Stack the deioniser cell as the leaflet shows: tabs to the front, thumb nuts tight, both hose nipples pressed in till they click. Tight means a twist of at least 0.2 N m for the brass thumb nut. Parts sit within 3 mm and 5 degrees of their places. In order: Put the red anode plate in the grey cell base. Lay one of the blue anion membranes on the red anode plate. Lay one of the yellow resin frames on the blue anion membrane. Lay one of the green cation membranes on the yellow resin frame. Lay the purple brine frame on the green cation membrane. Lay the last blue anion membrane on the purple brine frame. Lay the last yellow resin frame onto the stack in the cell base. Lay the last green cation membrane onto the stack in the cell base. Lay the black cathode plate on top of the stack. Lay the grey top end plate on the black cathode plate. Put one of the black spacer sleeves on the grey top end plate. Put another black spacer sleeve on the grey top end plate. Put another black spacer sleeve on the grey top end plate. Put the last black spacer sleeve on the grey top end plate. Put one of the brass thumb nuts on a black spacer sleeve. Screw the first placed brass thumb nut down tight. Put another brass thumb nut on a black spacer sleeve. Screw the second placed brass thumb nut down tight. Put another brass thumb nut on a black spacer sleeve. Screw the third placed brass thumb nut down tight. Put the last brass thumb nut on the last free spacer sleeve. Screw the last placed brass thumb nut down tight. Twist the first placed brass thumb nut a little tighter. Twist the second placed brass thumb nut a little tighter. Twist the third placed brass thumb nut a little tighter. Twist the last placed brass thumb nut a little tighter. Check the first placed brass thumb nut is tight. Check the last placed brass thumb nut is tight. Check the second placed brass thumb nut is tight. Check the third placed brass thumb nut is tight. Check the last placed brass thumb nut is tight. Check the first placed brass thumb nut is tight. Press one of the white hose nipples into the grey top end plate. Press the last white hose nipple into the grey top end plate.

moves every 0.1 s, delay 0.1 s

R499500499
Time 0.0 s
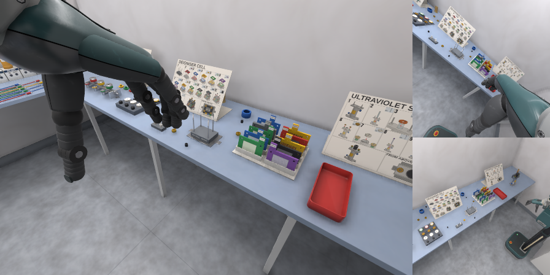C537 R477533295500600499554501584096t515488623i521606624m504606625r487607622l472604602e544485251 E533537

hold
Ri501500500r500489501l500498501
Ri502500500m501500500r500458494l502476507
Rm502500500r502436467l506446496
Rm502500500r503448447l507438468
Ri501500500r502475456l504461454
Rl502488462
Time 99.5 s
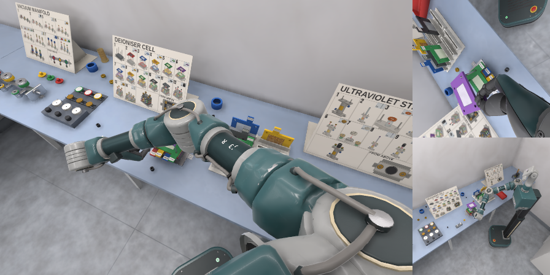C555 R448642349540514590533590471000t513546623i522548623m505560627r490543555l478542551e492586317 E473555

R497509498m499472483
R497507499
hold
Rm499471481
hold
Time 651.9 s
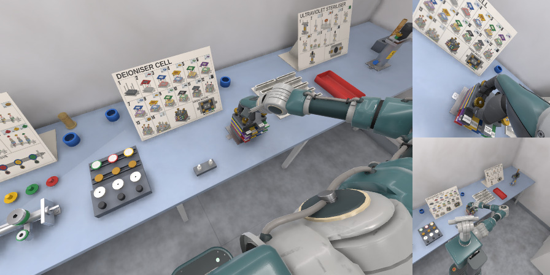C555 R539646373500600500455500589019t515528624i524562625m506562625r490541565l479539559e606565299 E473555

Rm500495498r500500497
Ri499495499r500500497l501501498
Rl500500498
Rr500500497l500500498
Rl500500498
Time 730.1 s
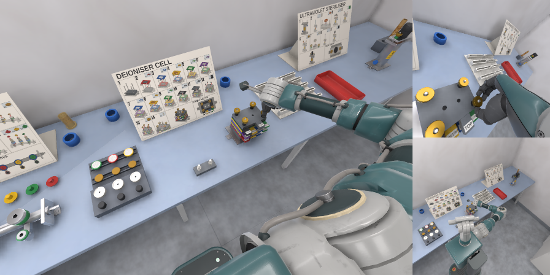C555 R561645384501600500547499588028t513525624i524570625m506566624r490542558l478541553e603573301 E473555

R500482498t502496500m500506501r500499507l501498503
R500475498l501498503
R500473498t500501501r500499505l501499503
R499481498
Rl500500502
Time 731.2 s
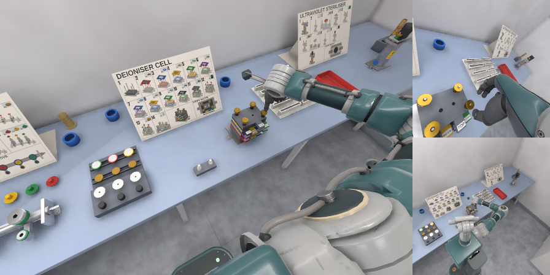C555 R561635383501600500547499589035t515522625i524572625m506572625r490540566l478539559e605568300 E473555

R491502508500480500500
R487504512500470500500
R486504514500465500500
R484505515500461500500
R484506515500462501500
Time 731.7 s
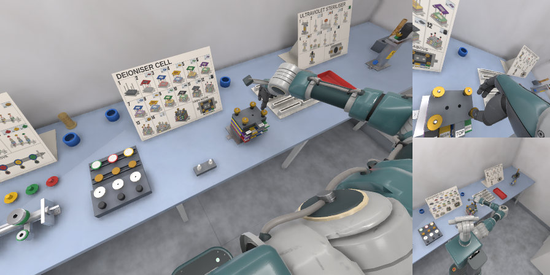C555 R555637390501600500499500600035t515522625i524572625m506572625r490540566l478539559e605568301 E473555

R486506514500466501500
R489505511501472501500
R491502508501480500500
R494502504500487500500
hold
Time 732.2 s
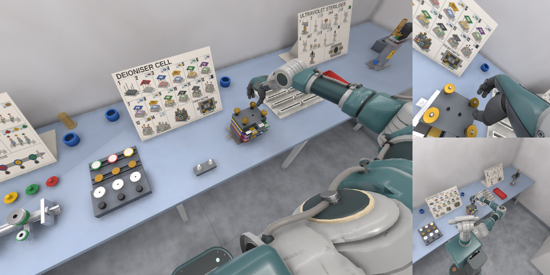C555 R550639395500600500458500591035t515522625i524572625m506572625r490540566l478539559e602572303 E473555

R499500499500498500500
hold
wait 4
R499503499
R499507499
R499509498501500500500
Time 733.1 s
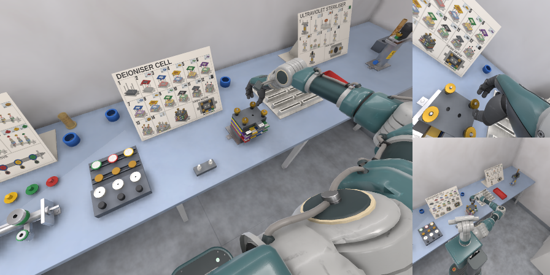C555 R550641396500600500455500589035t515522625i524572625m506572625r490540566l478539559e600574304 E473555

R499509498
R499509498
R499509499
R500506499
hold
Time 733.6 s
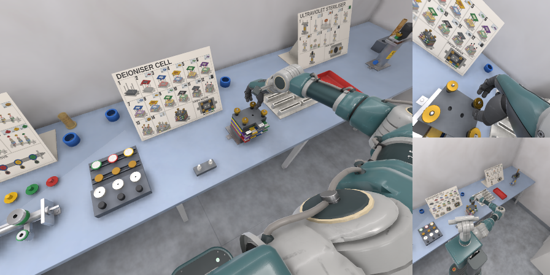C555 R550646396500600500455500589035t515522625i524572625m506572625r490540566l478539559e600576304 E473555

hold
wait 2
Rt500506500i500495500m500496500
hold
Rt500506499i500495500m500495500
Rt500506499i500495500m500495500
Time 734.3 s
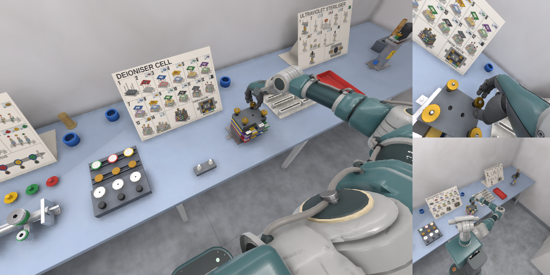C555 R550646396500600500455500589027t515527625i524568625m506568625r490540566l478539559e600576304 E473555

Rt500501500i500495500
Ri500495500m500495500
Ri500495500m500495500
Ri500495500m500495500
Ri500494500m500501500
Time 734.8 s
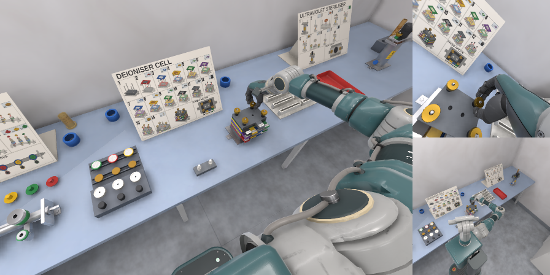C555 R550646396500600500455499589020t515527625i524561626m506562626r490540566l478539559e600576304 E473555

Rt501508498i500498499m500498499
Rt501514497i499497498m500496498r500500497l501501498
Ri499497498
Rt501512497i499495498m500495498r500500497l501501497
Rt501511497r500500497l501500497
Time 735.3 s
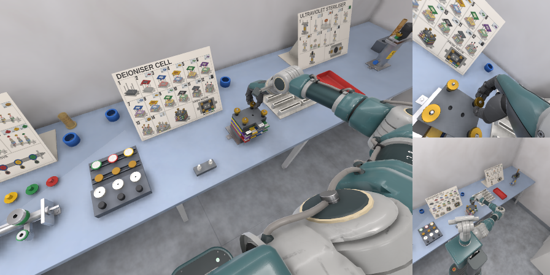C555 R550646396500600500455500589018t515529625i524561625m506562625r490540563l479540557e600576304 E473555

Rr500500497
Rr500500497l500500498
hold
Rr500500497l500500498
hold
Rt501513496i498494498m500494497r500501498l500501498
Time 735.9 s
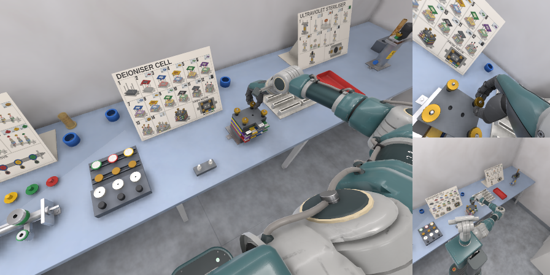C555 R550646396500600500455500589018t515529625i524560625m506562625r491540558l479540553e600576304 E473555

R499499499500501500500t502520494i498491497m499491496
R499498499500502500500t502521493i498490497m499490496r499501499l500501499
R499498499500507500500t502522493r499501499l500501499
R500498499500511500500t502523492i498490496m500490496
R500498499500514500500t503525491i498489496m500489495r500501499l500501499
R500498499500515500500t504526491m500488495r500501499
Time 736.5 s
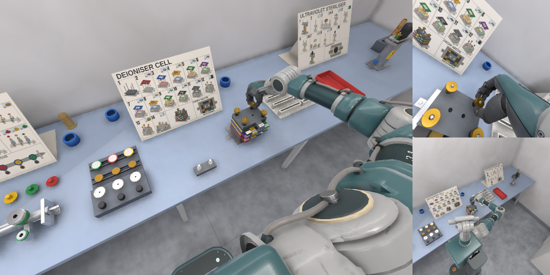C555 R550646396500600500465500594016t514529624i524559625m506562625r490541557l478541552e600576304 E473555

R500498499501516500500t505528490i498488496m499487494r500502499
R500498499501515500500t506529489i497488495m499486494
R500498499500515500500
R500498499500515500500t509528489
R500498499500516500500t510528489e495504504
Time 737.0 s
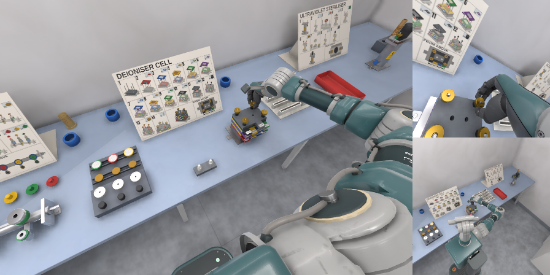C555 R550646396499600500490500599015t509530624i524558625m505561625r490543556l478542551e599578304 E473555

R501498499500516499500
R501498499500515499500t513528489m500486493
R501498499500515500500
R502498499500512500500t516528490m500485493
R500499498500496500500
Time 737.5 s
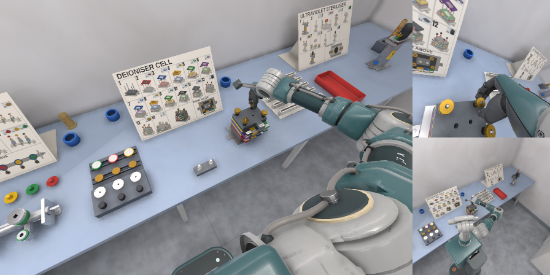C555 R550646396499600500515500599014t507531623i524557624m506562625r490543556l478542551e597581305 E473555

Rt517528489
R500499498
hold
hold
R500499499500497499500t510518495i498493497m499490496
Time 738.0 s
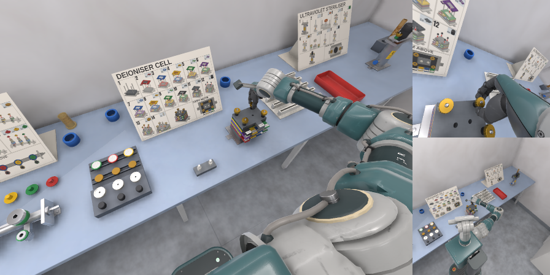C555 R550646396499600500508500600015t510530624i524558625m507562625r490543556l478542551e597580305 E473555

R500499499500493499500t502503500i500499500m500498500
R500499499500490500500t500499500i500501500m500501500
R500499498500490500500t500499500i500502500m500502500
R500499498500490500500t500499500i500502500m500502500
R499498498500491500500t500498500i500502500m500503500
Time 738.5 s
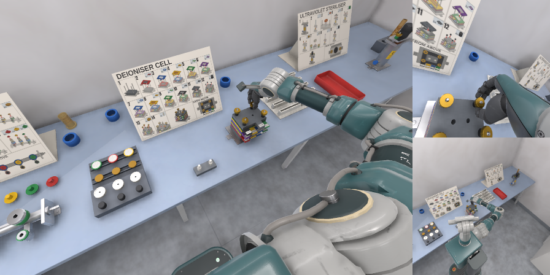C555 R550646396500600500493500600020t510528624i524561625m506564626r490543556l478542551e598578304 E473555

R499497499t502494500i500508500m500507500r500498502l500499502
R499493499500498500500t504493500i499511500m500508500r500499504l501498503
R499484498t504496500i500509500m500505500r500498507l501498506
R499476498t503499500i500504500l500499504
R499481498r500500504
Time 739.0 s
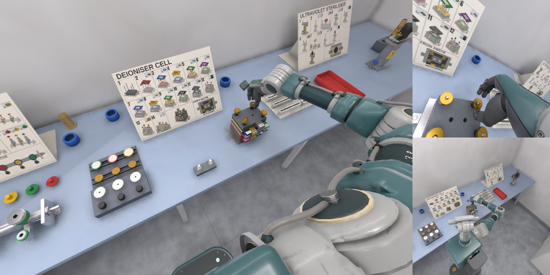C555 R550641395500600500488500599035t514522624i524572625m506572626r490541562l479540556e600575304 E473555

Rr500500502l500500502
R500499498t501500500r500500502
hold
Rr500500502l500500501
R495498496500498500500r500499501
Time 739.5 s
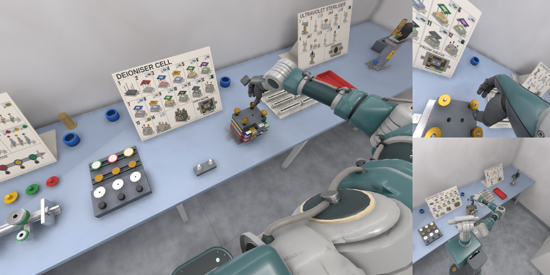C555 R550639396500600500488500599035t515522624i524571625m506572626r490541565l478540558e600574304 E473555

R489497493500494500500r500499501l501500501
R481496489500490500500
R477496487501487500500
R474498486501486500500
R475501486500486500500
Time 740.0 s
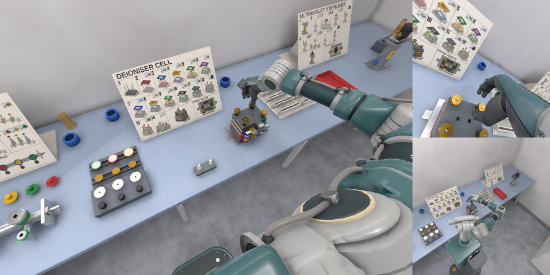C555 R542637392500600501474499596035t515522624i524571625m506572626r490540566l479540559e600574304 E473555

R477504487499487500500
R482504489500490500500
R487503492500492500500
R491502494500495500500
R494501496500497500500
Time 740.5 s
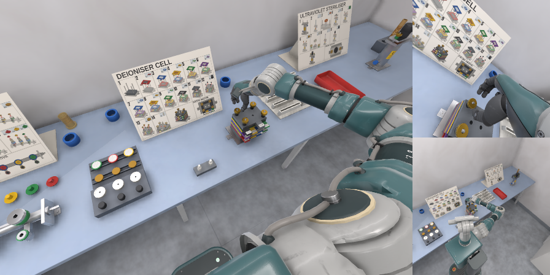C555 R533639387500600500456500590035t515522624i524571625m506572626r490540566l479540559e599576305 E473555

hold
hold
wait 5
R500503498
R500507498
R500510498
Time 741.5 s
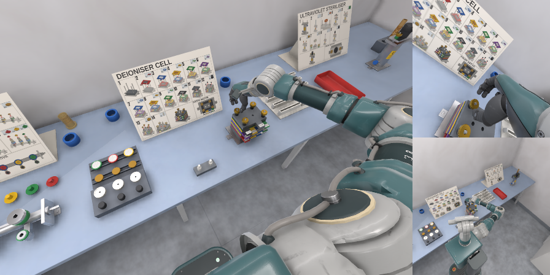C555 R533641386500600500455500589035t515522624i524571625m506572626r490540566l479540559e599577305 E473555

R500510499
R500510499
R500509499
hold
R499501498
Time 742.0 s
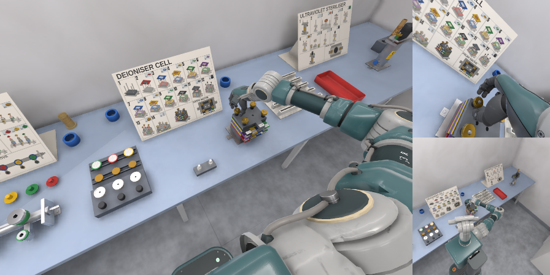C555 R533646386500600500455500589035t515522624i524571625m506572626r490540566l479540559e598579305 E473555

hold
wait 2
Rt500505500i500496500m500494499
hold
Rm500495500
Rt500504500i500496500m500496500
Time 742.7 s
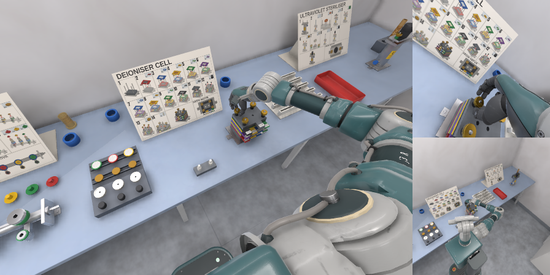C555 R533646386500600500455500589026t515526624i524568625m506567625r490540566l479540559e598579305 E473555

Rt500504500i500496500m500496500
Rt500504500i500496500m500495500
Rt500499500i500496500m500496500
Ri500496500m500498500
Rt500504499i499500500
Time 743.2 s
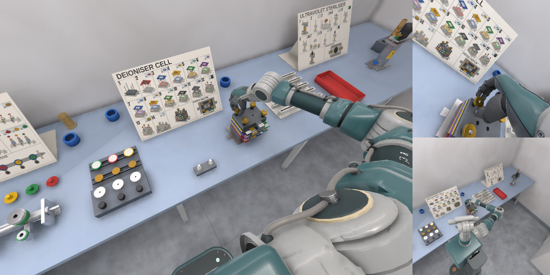C555 R533646386500600500455500589021t515527625i524563625m506562625r490540566l479540559e598579305 E473555

Rt501510498i499498499m500497498r500500498l500500499
R500500498t501515496i499496498m500495497r500500497l500500497
Rt501511497m500495498
Rr500500497
Ri499495499r500500497l501501498
R499499499l501501498
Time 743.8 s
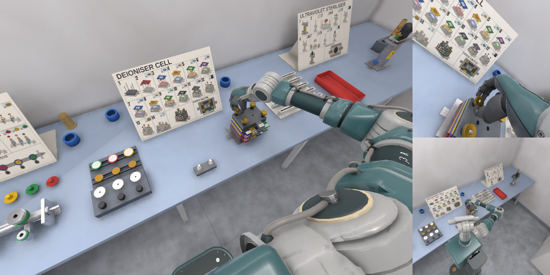C555 R533646386500600500455500589018t515530624i524563625m506562625r490540562l479540556e598579305 E473555

Rt501511497r500500497l500501498
Rl500500498
Rm500495498r500501497l500500498
Rt501512497l500500498
Rt501509498i500496499m500496499
Rt500503500i500499500m500499500r500499501l500500501
R499499499500501500500t500499500i500501500m500501500
Rt500499500i500502500m500501500
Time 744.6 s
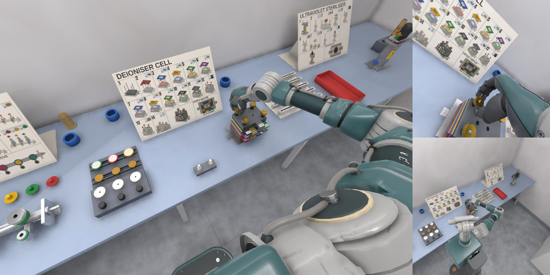C555 R533646387500600500455500589019t515529624i524563625m507562625r490541558l479541552e598579305 E473555

R498500498500499500500t500498500i500502500m500502500
Rt500498500i500503500m500503500
Rt500497500i500503500m500505500
R499499499
Ri500502500m500504500r500500502l500500502
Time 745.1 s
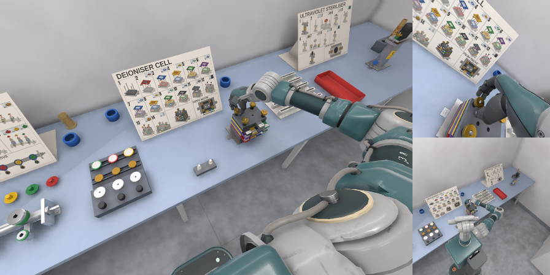C555 R532646386500600500455500589027t515525625i524567625m507566625r491540559l479541553e598579305 E473555

Rr500500503
Rt500506500i500496500m500495500r500501507l500498506
Rm500495500
Rt500506500m500495500
Rt501500500i500496500m500495500
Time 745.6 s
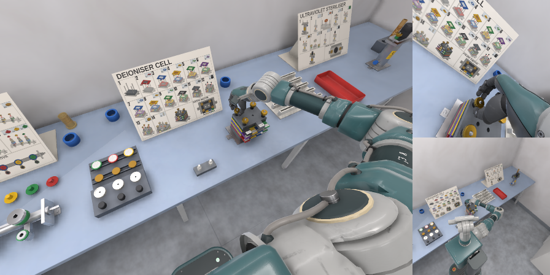C555 R532646386500600500455500589022t515527625i524564625m507564625r491540566l478539559e598579305 E473555

Ri500496500m500495500
Ri500496500m499500500
Rt500503499i500499500m500499499
Rt500509498i499499499m500497498r500500499l501501499
Rt501514497i499497499m500494498r499500497l501500497
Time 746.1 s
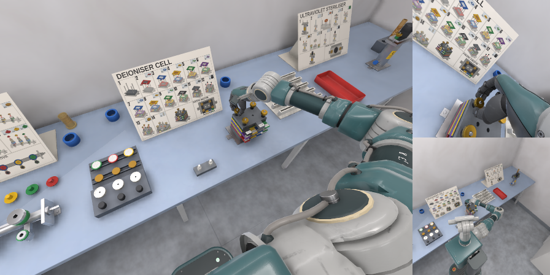C555 R532646387500600500455500589020t515527625i524562625m507562625r491541566l478539560e598579305 E473555

Rt501511498
Rt501511497i499495498r500500497l501500497
Rr500500497l501501497
hold
Ri499496499r500500497l500500498
Rr500500497l500500498
hold
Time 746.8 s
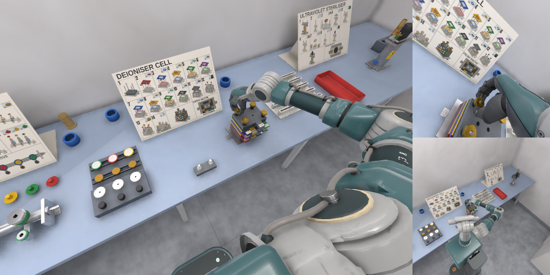C555 R532646386500600500455500589018t515528624i523562625m506561625r490540560l479540554e598579305 E473555

Rr500501497l500501498
Rt502513497i500494499m499494498
R499499498500501500500t502520494i499491497m499491496l500501499
R499499498500502500500t502521494m499490496r500501499l500501499
R500499499501507500500i498491497
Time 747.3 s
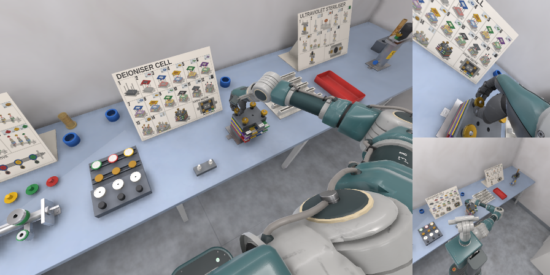C555 R532646386500600500455500590017t514529624i524561625m506561625r490541557l479541552e598579305 E473555

R500498499501512500500t503521494m500490496r499501499
R500498499500515500500
R500499499500515500500r499501499
R500499499500515500500t506524492i498490497m500488495
R500499499500515500500t507526490i498489496m499487494
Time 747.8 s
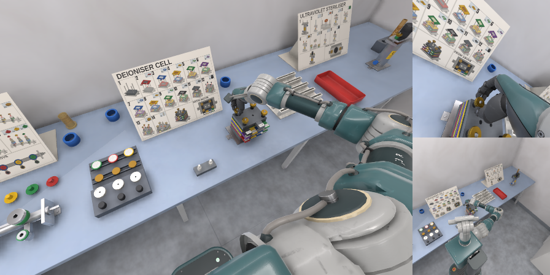C555 R532646386500600500477500597017t512529624i523560625m506561625r489543556l478541551e597582305 E473555

R500499499500515500500t508529489i498488495m499485493e495505503
R500499499500515500500t510529489
R500499499500512499500
R500499499500508499500t513529489
R500498499500506500500
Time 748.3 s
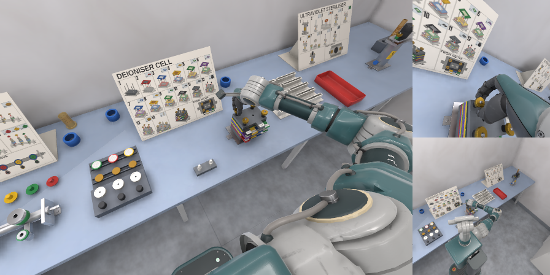C555 R532646386500600500498500600016t509529624i524559624m507561626r489543556l478541551e594585306 E473555

R501498499500505500500
R501499499500506500500t514529489m499484492
R501499499500506500500
R501499499500506500500
R501499499500505500500i498491497m498482491
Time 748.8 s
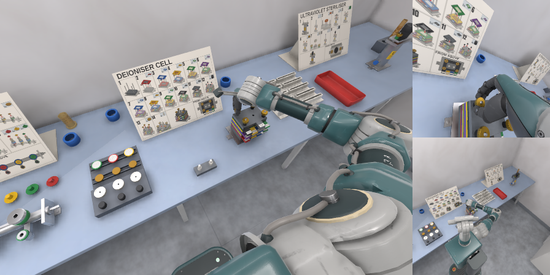C555 R532646386500600500507500600015t515530624i524558624m507562626r489543556l478541551e593586306 E473555

R501499498500505499500
R502499498500506499500
R502499498500506500500
R500499498500498500500
hold
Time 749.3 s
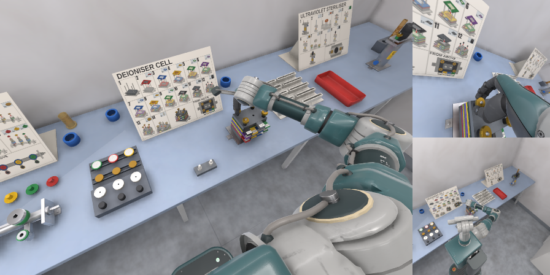C555 R532646386500600500512500599015t515530624i524558624m507562626r489543556l478541551e593587306 E473555

hold
hold
hold
R501499499500497500500t504516495i499495498m499489495
R501499499500493500500t500501500i500499500m500499500
R501499498500491500500t500499500i500501500m500501500
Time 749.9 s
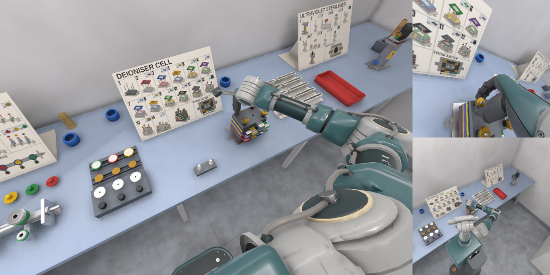C555 R532646386499600500505500600016t516529624i524558625m506562626r489543556l478541551e593586306 E473555

R501499498500491500500t500499500i500502500m500502500
R500499498500490500500t500499500i500502500m500502500
R500499499500491500500t500498500i500502500m500503500
R500498499500493500500t499493499i500509500m500507499r500498502l500499502
R499495498t499492499i500510500r500498506l501498505
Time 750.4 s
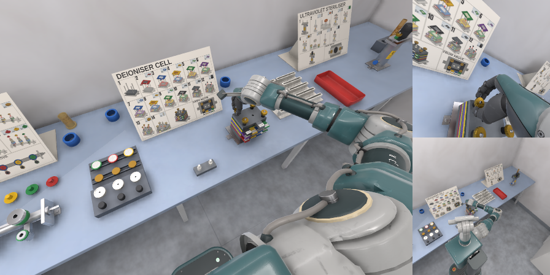C555 R532646387499600500490500599025t516525625i524563625m507567626r490542556l478541551e595583305 E473555

R499488498t499495500r500500505l500499504
R498481498t500499500m500502500r500500503
R499475498t500502500r500500502l500500502
R499473498
R500481499r500500502
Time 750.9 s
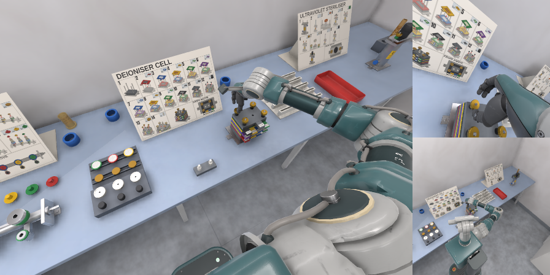C555 R532637386499600500489500599035t515522624i524571625m507572625r490541562l478540557e597580306 E473555

Rr500500502l501500502
Rr500500502
Rr500500502
R499499498l500500501
hold
Rr500499501
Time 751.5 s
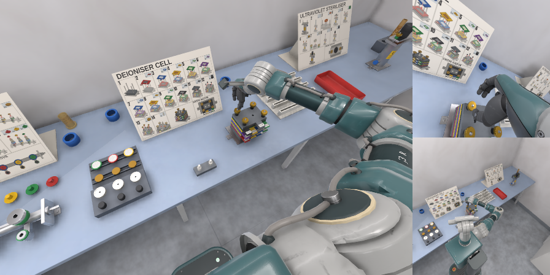C555 R532635386499600500489500599034t515522624i524571625m507572625r490540566l478540559e597579306 E473555

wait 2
R494498489500498499500t500502500m500499500
R488497479500496499500t501510499i499496500m500495499r500500498l501500499
R482496467500493500500t500502500i499500500m500499500r501500500l501499500
R478497461500492500500t501511497i499494499m499494498r500500498l501500499
R475498456500491500500t499496501i500500501m500501501r500500501l500500501
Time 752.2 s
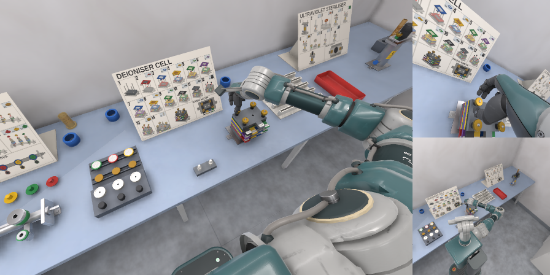C555 R526634376500600500481500598026t516528623i523569625m506569624r490540565l479539559e599577304 E473555

R474502455500491500500l500500501
R474507455500491500500
R475514456500490500500
R476520457499491500500
R477524459499491500500e497513497
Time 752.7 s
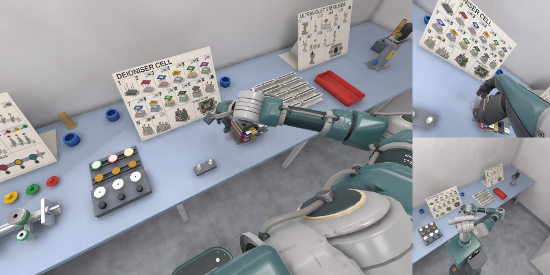C555 R514638354500600500466500594030t515524625i523569626m507569625r490540566l479539560e600580302 E473555

R479526462500492500500e495515497
R481527465500493500500
R485527472500495500500
R489525479500496500500
R494522488
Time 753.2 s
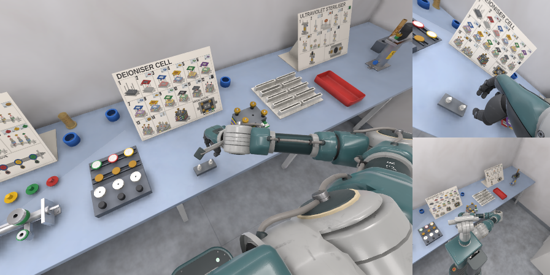C555 R506651339500600500456500590030t515524625i523569626m507569625r490540566l479539560e597589300 E473555

R497518495500499500500
R499514498
R500511499
R499507499
R499504499
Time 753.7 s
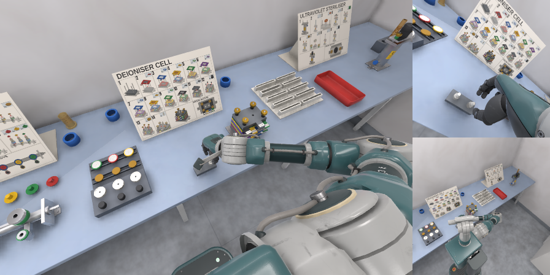C555 R505658338500600500455500589030t515524625i523569626m507569625r490540566l479539560e596592298 E473555

hold
hold
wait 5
R499506499
R499512499
R499515499
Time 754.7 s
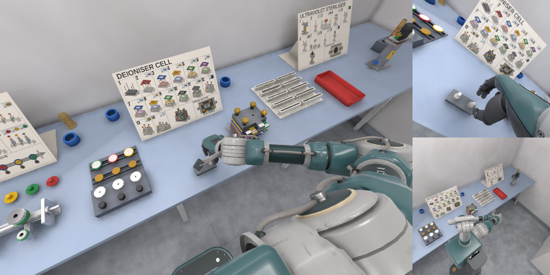C555 R505661338500600500455500589030t515524625i523569626m507569625r490540566l479539560e595594298 E473555

R499513499
R499512499500499499500
R499511498
R500511499500500500500
R500511498
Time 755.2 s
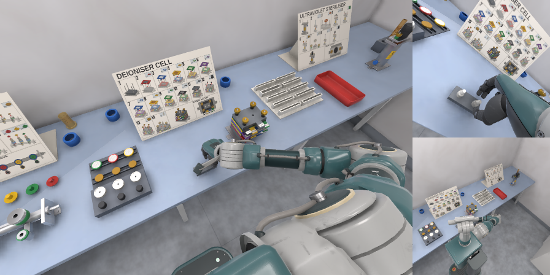C555 R505667338501600500454500589030t515524625i523569626m507569625r490540566l479539560e594597297 E473555

hold
R499502499
hold
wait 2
Rt500506500i500493500m500495500
hold
